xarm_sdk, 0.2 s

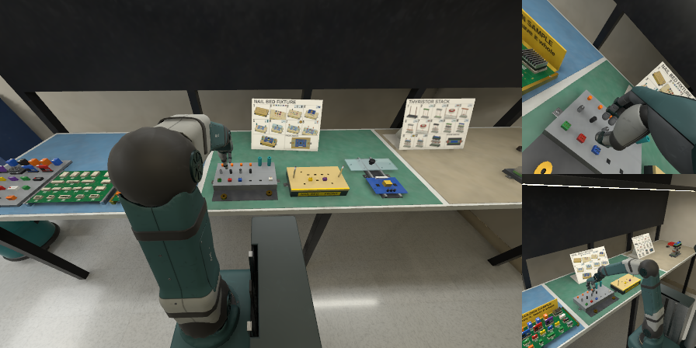R 75 -517 150, 0 0 -100, 0 -100 0, 24, tips 15 27 124, 21 66 125, 4 66 125. Base. Head -92 43. Camera -61 90 648, -2 -73 -68, -100 3 0
arm.set_servo_cartesian([74.8, -516.6, 150.0, -179.8, 0.1, -0.1])
arm.set_gripper_position(214)
arm.move_thumb(14.8, 26.9, 124.5)
arm.move_index(21.4, 66.1, 125.4)
arm.move_middle(4.0, 66.2, 125.0)
base.move(0.0, 0.0, 0.0)
head.move(-91.6, 43.1)

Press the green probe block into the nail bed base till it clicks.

arm.set_servo_cartesian([74.3, -516.6, 149.8, -179.8, 0.0, -0.1])
arm.set_gripper_position(218)
arm.move_thumb(14.9, 27.2, 124.6)
arm.move_index(21.4, 66.2, 125.4)
arm.move_middle(4.0, 66.1, 125.1)
base.move(28.9, 0.0, 0.0)
